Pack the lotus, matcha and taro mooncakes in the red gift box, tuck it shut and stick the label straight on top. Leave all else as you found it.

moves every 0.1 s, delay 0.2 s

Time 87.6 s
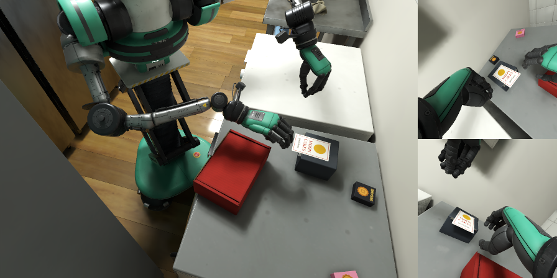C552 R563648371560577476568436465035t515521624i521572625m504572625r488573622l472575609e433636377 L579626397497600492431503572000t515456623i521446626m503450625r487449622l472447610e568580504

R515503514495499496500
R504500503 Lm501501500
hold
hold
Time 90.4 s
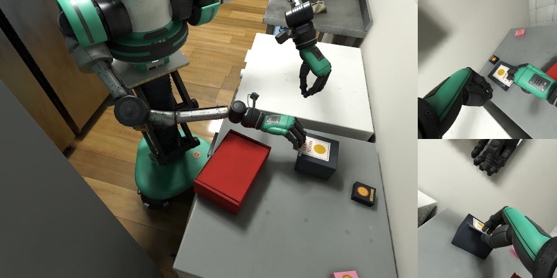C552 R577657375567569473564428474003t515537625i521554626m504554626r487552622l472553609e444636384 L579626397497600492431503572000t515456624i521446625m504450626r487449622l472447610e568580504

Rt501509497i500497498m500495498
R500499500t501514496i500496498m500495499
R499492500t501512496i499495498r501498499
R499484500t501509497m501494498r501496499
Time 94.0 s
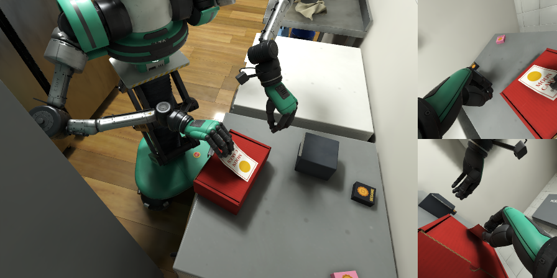C552 R518648358564564457559424474000t515541623i520553625m504552626r488549621l472550609e388632370 L550639369497600493431503572000t515456624i522446626m504450626r487449622l472447610e565575473

R495510503 L465516463e477508455
L470516464e476510459
Rt500506498m500495497 L474517466
L479515468
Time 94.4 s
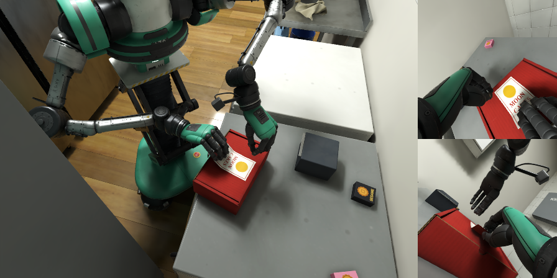C552 R515654360564564457559424474000t515541623i520553625m504552626r488549621l472550609e385635373 L535647354497600493431503572000t515456624i522446626m504450626r487449622l472447610e557577453

L487509480
hold
hold
hold
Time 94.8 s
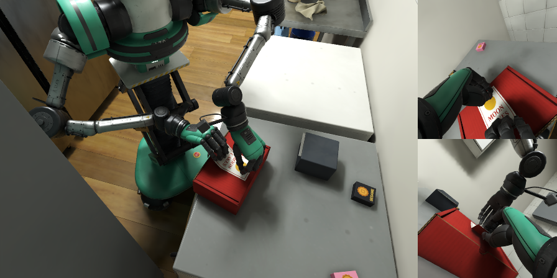C552 R515654360564564457559424474000t515541624i520553625m504552625r488549621l472550609e385635373 L528652343497600492431503573000t515456624i522446626m504450626r487449622l472447610e548582440

R500500500
hold
L500502498
L500506496
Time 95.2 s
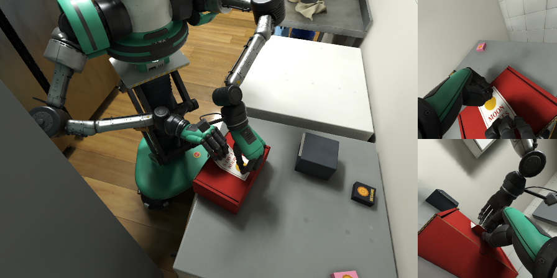C552 R515654360564564457559424474000t515541624i520553625m504552625r488549621l472550609e385635373 L528652343497600492431504573000t515456624i522446626m504450626r487449622l472447610e548582440

L500510495501500500500
L500511496
Rt500503499i500497499m500498499 L499509497
Rt501500500i500499500m500500501 Lt500497499
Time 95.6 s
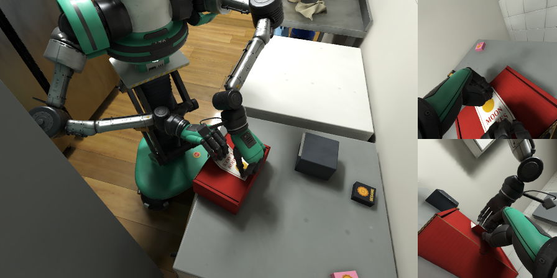C552 R515654360564564457559424474000t515541624i520553625m504552625r488549621l472550609e385635373 L528654342497600493431503572000t515456624i522446626m504451625r487449622l472447610e547583439

Rt500499500i500501500m500501500r500501500l500501500 Lt500495498i499503499
Rt500498500i500502500m500502500r500502500l500502500 Lt501491497i499505498m500501500
Rt500498500i500503500m500503500r500503500l500503500 Lt501489496i499507497
Rt500497500i500503500m500503500r500504500l500504500 Li499507498
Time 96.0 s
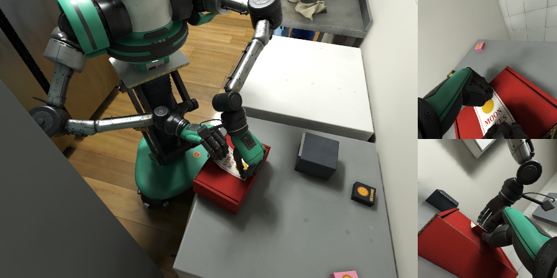C552 R515654360564564457559424474000t515539624i520554625m504553625r488550621l473551609e385635373 L528655341497600492431504572000t515456624i521447625m504452624r487449622l472447610e546584438

Rt500492500i500507500m500509500r500509500l500509500 Lm500501500
Rt500490500r500509501l500512500
Rt500491501r500508501l500509500
Rt499493501i500502501r500505501l500505500
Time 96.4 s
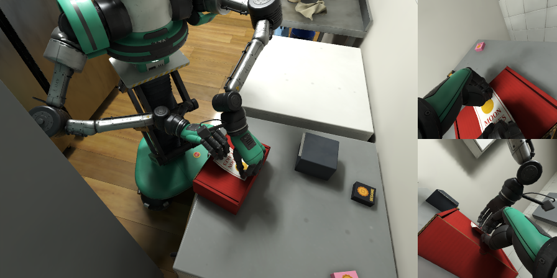C552 R515654360564564457559424474010t515534624i521559625m504559625r488557621l473558609e385635373 L528655341497600492431504572000t515456624i521447626m504452624r487449622l472447610e546584438

hold
hold
R487499505t499494500i500503500m500503500r500503500l500503500 L499506500
R473497508501500500500t499493500r500503500 L498506500t501493498i500504498m500499500
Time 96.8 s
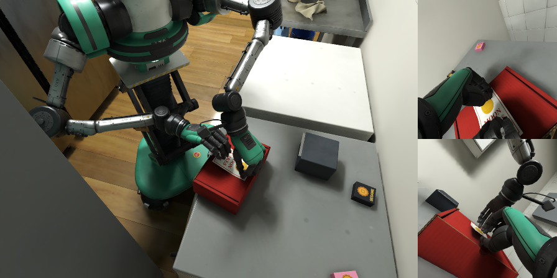C552 R515654360564564457559424474019t516528624i521563626m504563625r488563622l473565609e385635373 L528655341497600492431504572000t515456624i521448626m504452624r487449622l472447610e546584438

R461494498504499500500t499488500i500508500m500508500r500508500l500508500 L493505504t501495499i500502499
R458493480506498500500t500488500i500510500m500510500r500510500l500509500e457466502 L486505508t501490497i500505498m500501500e499497500
R456492468508498500500t500496500 L481505511t501490496e498495499
R456491463509498500500t500502500 L482505511
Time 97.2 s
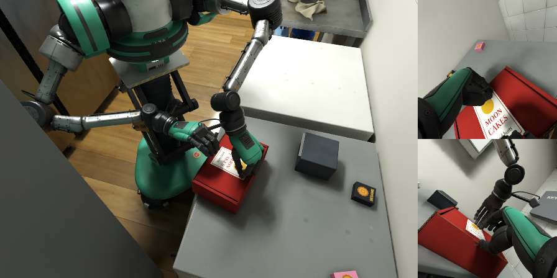C552 R501652359564566461559425471039t515517624i521571626m504571625r488571622l473573609e371627375 L525655342497600492431504572000t515455624i521447626m504451624r487449622l472447610e546583438

R456491463509498500500m500501500 L488505508i499507497
R459492465508498500500l500501500
R474495478506499500500t500501500
L499504502
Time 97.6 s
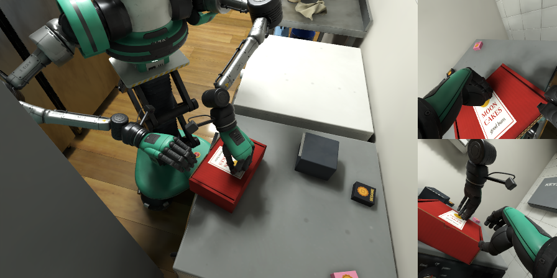C552 R483649345565570471560429464041t515519624i521575626m504575625r488575622l473576609e356611379 L521655345498600492431504572000t515455623i521447626m504451624r487449622l472447610e546582438

R500500498500500500500 Lt501494498i500505498m500501500
Lt500499499i500503499m500500501
hold
L499503503
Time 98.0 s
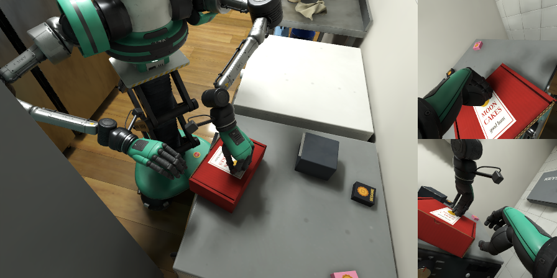C552 R481648342566570472560429463041t515519624i521575626m504575625r488575622l473577609e354609380 L521655345497600492431504573000t515456624i521446625m504451624r487449622l472447610e546582438

L495495507i500502499
L490487513
L483487523500499500500m500500499
L476494532m500500499e505489508
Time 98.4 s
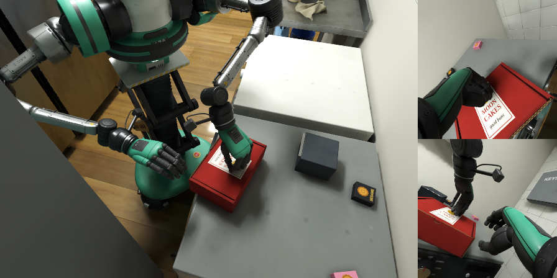C552 R481649342566570472560429463041t515519624i521575626m504575625r488575622l473577609e354609380 L519653348497600493431503573000t515456623i522446625m504450625r487449622l472447610e547580439

L474502535e504493506
L478506531e502494504
R500500500 L487512519e501500501
L497513506e500506498
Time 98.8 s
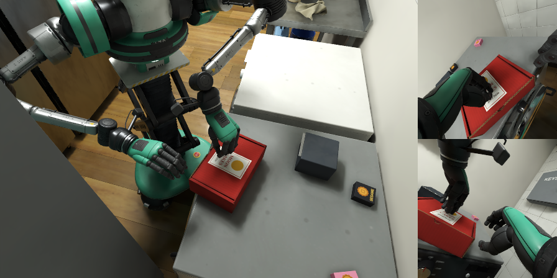C552 R481649343566570472560429463041t515519624i521575626m504575625r488575622l473577609e354609380 L510652359497600492431504572000t515456623i522446625m504450625r487449622l472447610e548578442

L508511496e500507498
L517504490
L523501487m500499501
L523502487
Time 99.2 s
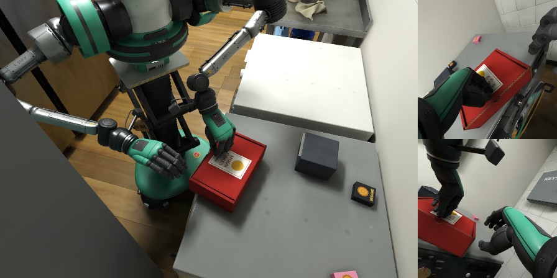C552 R481648342566570472560429463041t515519624i521575626m504575625r488575622l473577609e354609380 L510656361497600492431504572000t515457623i522447625m504451624r487449622l472447610e549579442

L524502486t501493498i499504499m500500501
L524502486t501489496i499505498m500501500
L524502486i499506498
L523502487e501503500
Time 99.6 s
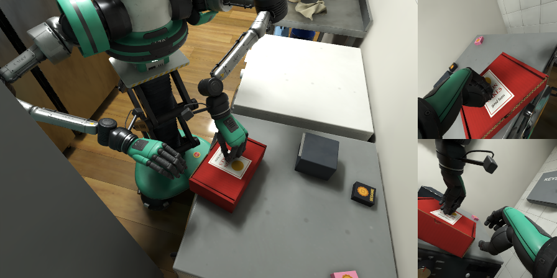C552 R481648343566570472560429463041t515519624i521575626m504575625r488575622l473577609e354609380 L520655355497600493431503572000t515457624i521448625m504452624r487449622l472447610e550580443

L515503492
L507503497
Lt502489497
hold
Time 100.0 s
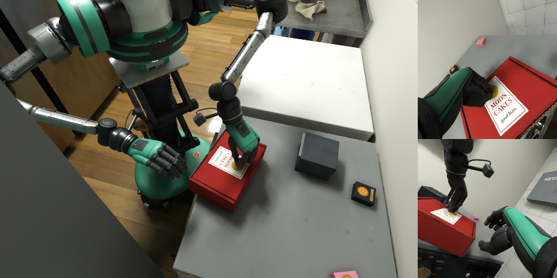C552 R481648343566570472560429463041t515519624i521575626m504575625r488575622l473577609e354609380 L526655352497600493431503572000t515456623i521448625m504452624r487449622l472447610e551581444

L503503499
L510502495
L514499491
L501492493
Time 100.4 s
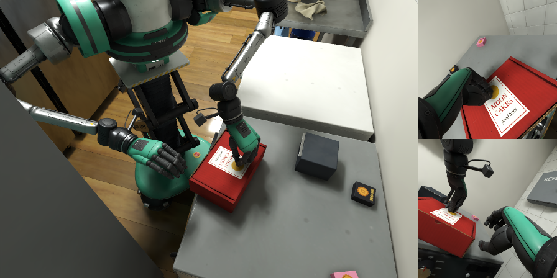C552 R481648343566570472560429463041t515519624i521575626m504575625r488575622l473577609e354609380 L527655351497600493431503572000t515456624i521448625m504452624r487449622l472447610e551581444

L481486499
L461488506500500500500e489490491
L451496511e485492487
L450502512e483495485
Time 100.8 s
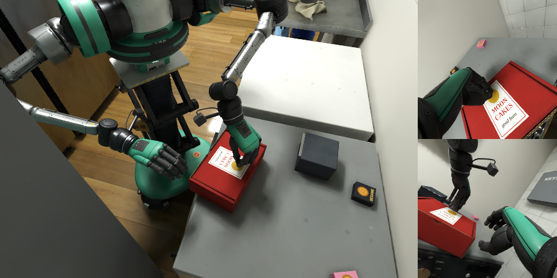C552 R481649342565570472560429463041t515519624i521575626m504575625r488575622l473577609e354609380 L521651350497600493431503572000t515455624i521447625m504451625r487449622l472447610e549579442

L457506511
L473512508
L490515503t501494498i499505499m500501500
L508510494t500498499i500502499m501500500
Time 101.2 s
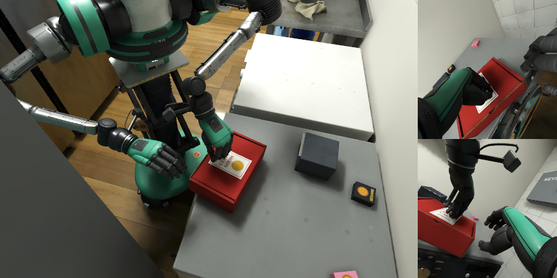C552 R481648342566570472560429463041t515519624i521575626m504575625r488575622l473577609e354609380 L504654355497600493431503572000t515455624i521447625m504451625r487449622l472447610e543579437

L521503487t500499499
L528502484m500499501
L530502483t501493497i500504499m499500500e504502503
L531502483t501489496i499506498m500501500
